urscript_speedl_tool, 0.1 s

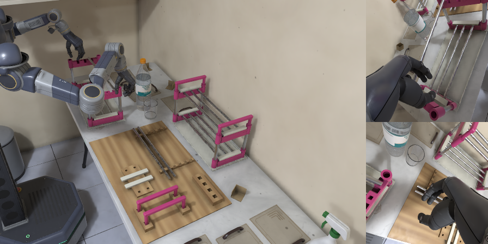R -252 872 1357, -37 92 -16, 83 40 38, 27, tips 15 26 124, 24 68 126, 6 68 125, -10 40 66, -22 39 59. L -567 865 1701, -12 99 2, -98 -12 17, 27, tips 15 -26 124, 23 -68 126, 6 -68 125, -10 -40 66, -21 -39 59. Base. Camera 1868, 4 61 79, 100 -6 0

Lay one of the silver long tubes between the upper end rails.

speedl(in_tool([-0.112, 0.043, 0.055, 0.00, 0.00, 0.00]), a=5) # right
rq_move(184) # right
set_thumb([0.000, 0.000, 0.000]) # right
set_index([0.000, 0.000, 0.000]) # right
set_middle([0.000, 0.000, 0.000]) # right
set_ring([0.000, 0.000, 0.000]) # right
set_little([0.000, 0.000, 0.000]) # right
speedl(in_tool([0.077, -0.178, -0.029, -0.12, 0.11, -0.66]), a=5) # left
rq_move(184) # left
set_thumb([0.000, 0.000, 0.000]) # left
set_index([0.000, 0.000, 0.000]) # left
set_middle([0.000, 0.000, 0.000]) # left
set_ring([0.000, 0.000, 0.000]) # left
set_little([0.000, 0.000, 0.000]) # left
set_base([0.000, 0.000, 0.00])
